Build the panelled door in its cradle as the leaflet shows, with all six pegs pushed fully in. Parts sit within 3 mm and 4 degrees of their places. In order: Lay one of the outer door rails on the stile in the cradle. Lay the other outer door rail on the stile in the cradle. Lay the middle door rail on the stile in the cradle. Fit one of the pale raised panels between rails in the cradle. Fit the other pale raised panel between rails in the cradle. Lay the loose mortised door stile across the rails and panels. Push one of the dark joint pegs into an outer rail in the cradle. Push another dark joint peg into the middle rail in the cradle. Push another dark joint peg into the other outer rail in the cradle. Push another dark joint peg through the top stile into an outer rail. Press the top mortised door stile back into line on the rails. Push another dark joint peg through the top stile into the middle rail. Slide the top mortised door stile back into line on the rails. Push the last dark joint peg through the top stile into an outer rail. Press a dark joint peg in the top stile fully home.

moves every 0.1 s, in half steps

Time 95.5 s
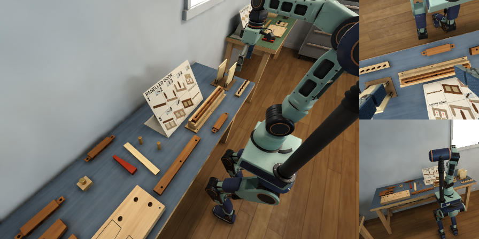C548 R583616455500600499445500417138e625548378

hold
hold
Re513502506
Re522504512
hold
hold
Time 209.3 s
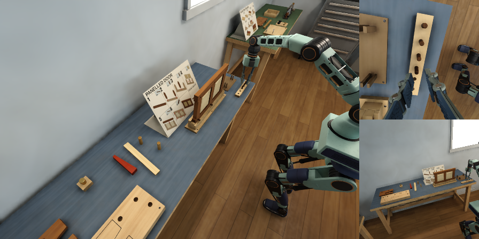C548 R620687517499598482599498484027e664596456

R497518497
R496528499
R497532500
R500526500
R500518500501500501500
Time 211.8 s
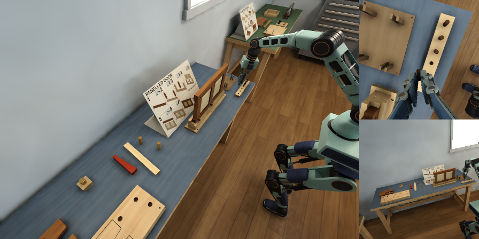C548 R610683513491599508600509499009e662583442

R466488475542480513500
R471492472542480516500
R477494472542480516500
R483496471542480516500
R485498468541480517500
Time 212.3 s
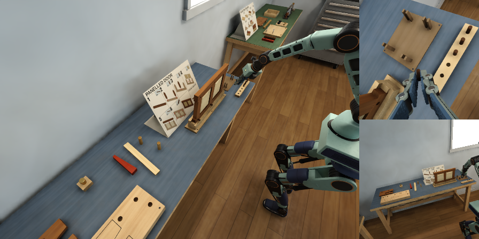C548 R604682507475588539596518521009e666568423

R486500464541480517500
R486502464539480519500e492494455
R485506463539478519500e478506459
R485506460539478519500e464518465
R485506463539478519500
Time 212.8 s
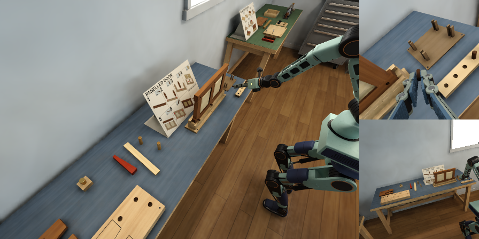C548 R600683495449559562584521550009e662567412

R483508461539476519500
R481512462539474516500
R475514462539474516500
R470518465536472513500
R464520468535472512500
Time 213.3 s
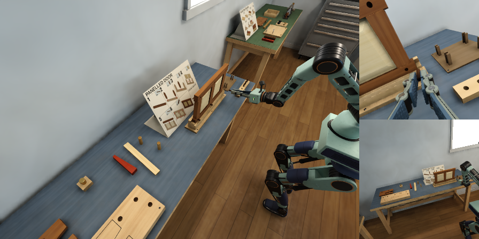C548 R594687485426528561566509575009e646583409

R460518478529476510500
R461516490520480507500e460568497
R469510499511488502500e474546487
R478506504504494501500e484526485
R490500505
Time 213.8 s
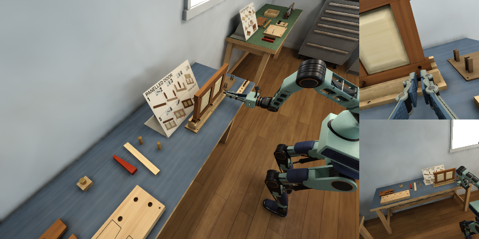C548 R586690483418517554555501583009e636599407

R499500501500500500500
R500500500
hold
hold
R496502504500502500500
R492502509
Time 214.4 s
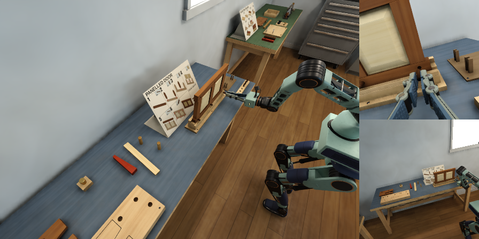C548 R585690484418517555556501583009e635599407

R488502511501502499500
R488502513
R487500512500502500500
R488500511
R486498509
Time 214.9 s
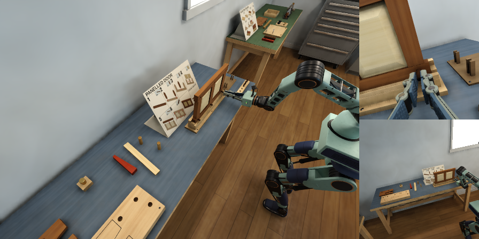C548 R581690487419517556557500582009e635600407

R486500509
R485500511
R485500511
R488500511
R491500508
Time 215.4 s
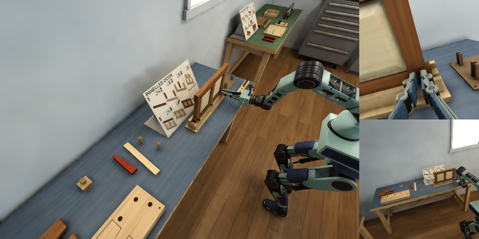C548 R578690489419517556557500582009e635601408

hold
hold
hold
R499500501501500501513
hold
hold
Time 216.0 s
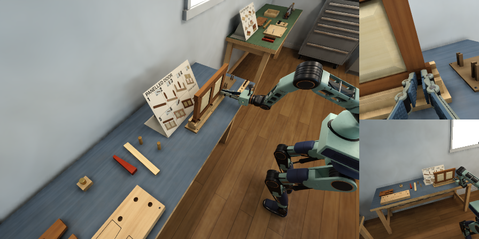C548 R577690489419516556557500582012e634602408

hold
hold
hold
R503500497500500500506
R509500492499500499508
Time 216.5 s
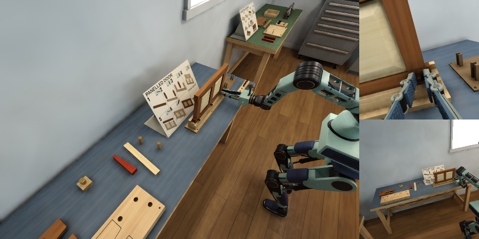C548 R578690489419516556557500582024e634602408

R523500483
R535498478
R543494482496502496500e514470496
R546488490490506491500
R550480504481512483500
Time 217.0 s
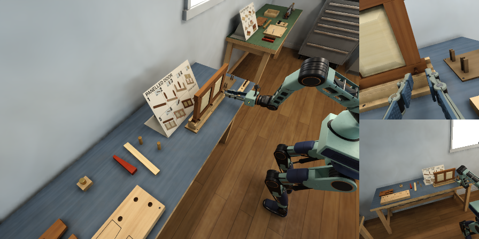C548 R586689485420520557558501581030e638595406

R549474514472518478500
R543474524466520475500
R536476529463520475497
R530478532463522475500
R523482534465522477500
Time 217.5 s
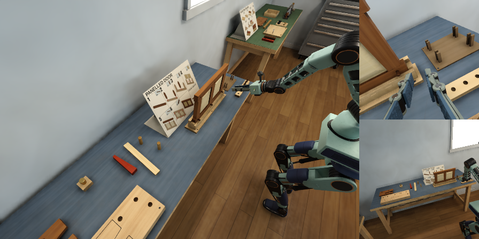C548 R598682492440555558574510567027e658570407

R518486534463522478500
R515490537462520480500
R512492538466518481500
R511492539469516481500e554498587
R509496538466516481500
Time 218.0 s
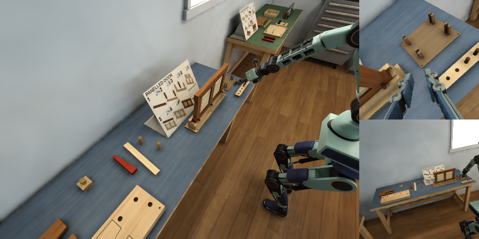C548 R602679502464581545587513547027e675563425

R511502542462516480500
R517508544460512478500
R521512545459510477500
R533516548460508476500
R545522548459504474500
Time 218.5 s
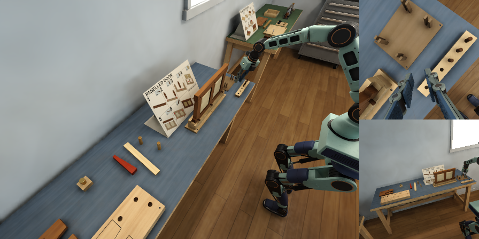C548 R608681514487598514594508533027e675577448

R558524546460498476500
R568524541465494477500
R561520530473494482500
R547516520482496487500
R528508511491498492500
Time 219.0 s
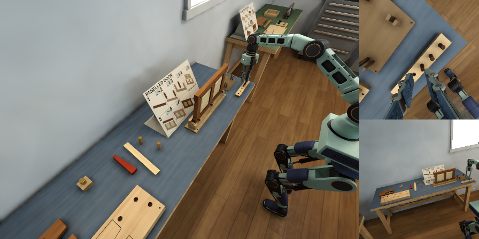C548 R622686523505599486594501535027e673602465

R510504504
hold
hold
R500508500500500500494
R501520501
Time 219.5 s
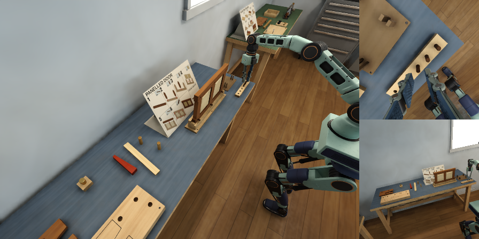C548 R624688523507598484594499535026e672604466

R501530501
R500532500
R500528500
R500520500
hold
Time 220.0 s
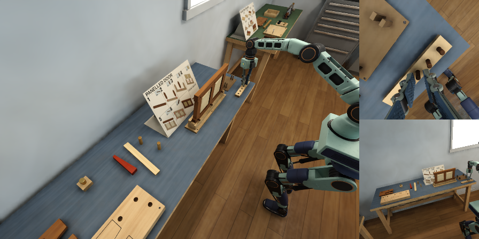C548 R624695524507598483594499535021e672607467

hold
R500500500500498500486
R500500500
hold
hold
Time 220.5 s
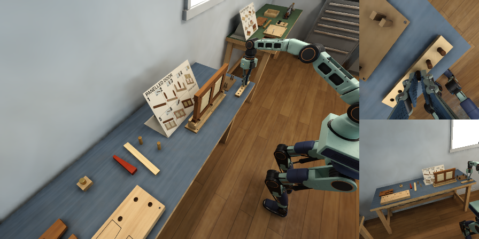C548 R624695524507598483593499536009e672607467

hold
hold
R500494500501500499497
R500486500
R499474499
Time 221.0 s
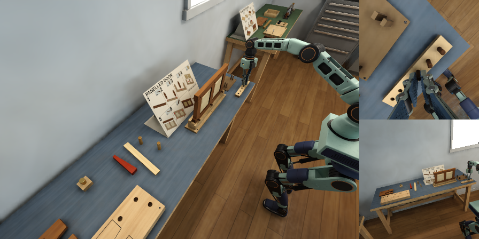C548 R624694524508598484593498536009e672606467

R497464495500500497500
R491458476505496488500
R482454457512494481500
R472452435520490478500
R467454423528488477500
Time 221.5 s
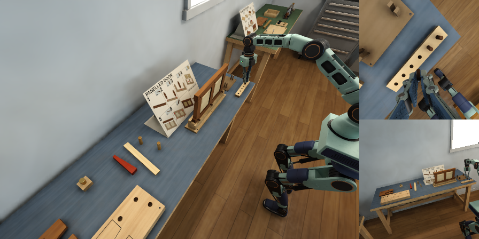C548 R621682515520598493591484539009e667596457

R459456413536488484500
R455456412541488490500
R452456412543486500500
R451458417542486507500
R447458415542488513500
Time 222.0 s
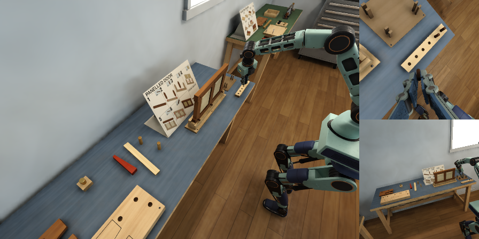C548 R608670492523592533585465539009e663573428

R443462417539488519500
R443464420537488525500e515460404
R441464419536488526500e516468410
R438466419531486528500
R436470422530486529500
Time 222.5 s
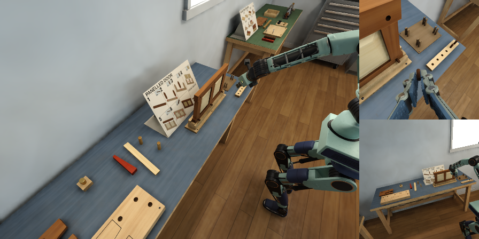C548 R592660469497576565588471538009e668562403

R434472420530484532500
R434474418527484532500
R433474419523482534500
R431476421523480534500
R430480419522476533500
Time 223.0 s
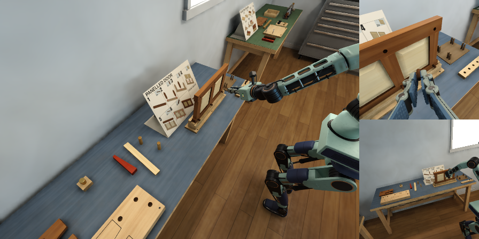C548 R574652447464551578587488547009e668562387

R430482419519474530500
R429484421516470530500
R427486422516468527500
R427490425514464523500
R428496428512462519500
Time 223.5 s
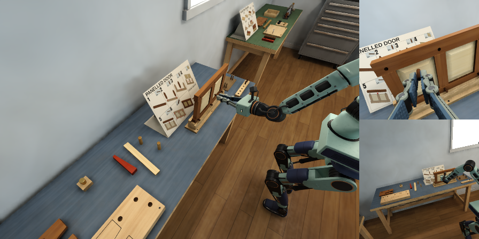C548 R554648425432526569571500570009e663567378

R436498449511466512500
R446500468507474507500
R461500490503484503500
R477500501500492500500
R492500506
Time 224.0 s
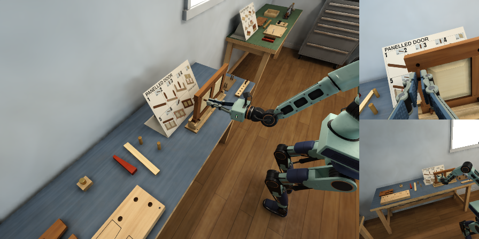C548 R541648417418518555556499583009e658571377

hold
hold
R500500500
R499500501
R495498503500502503500
R489494506
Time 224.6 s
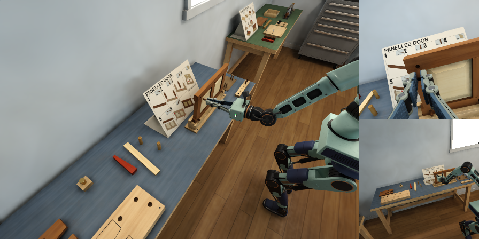C548 R540647418418517555556500583009e658571378

R484494510500502503500
R484494512499502501500
R484498512
R484500512
R484500512499500499500
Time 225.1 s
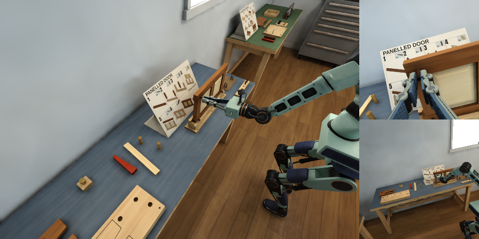C548 R536646420419516556557501582009e655573378

R484498512
R481496512497500497500
R481498512
R485498511499500499500
R488498511
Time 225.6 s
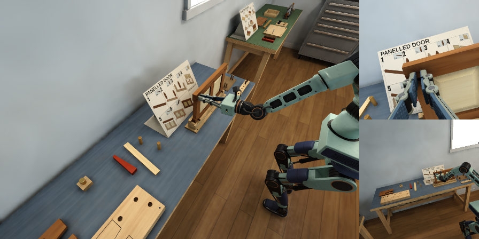C548 R531646424419520556557501582009e654574380

hold
R493498505500500500500
hold
hold
R497498503
R499498501501500501513
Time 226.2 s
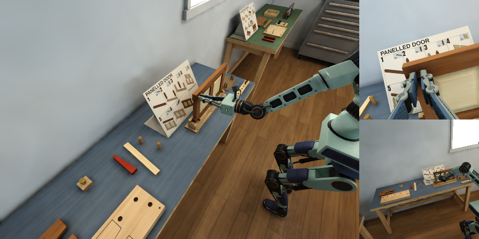C548 R531646424419520556557501582009e654574380

hold
R499500501500500500500
hold
hold
hold
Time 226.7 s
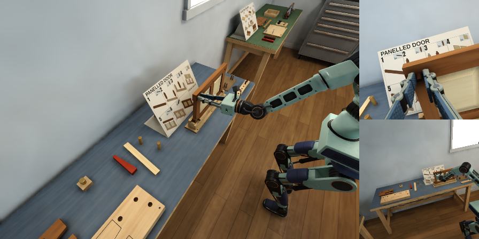C548 R531646424419520556557501582021e654574380

R500502500501500501503
R504502498501500501506
R508504494503500503500
R515504489503500505500
R522504485503500505500
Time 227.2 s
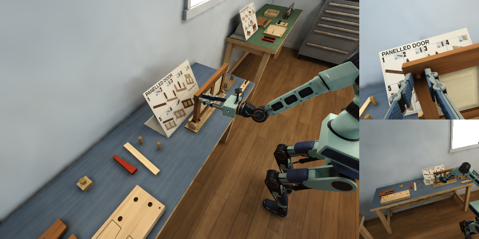C548 R534646422419516556557501582028e654574379

R526502483502502504500
R534504482500504503500
R542504486498506506500
R550506504491514510500
R552512522485524514500
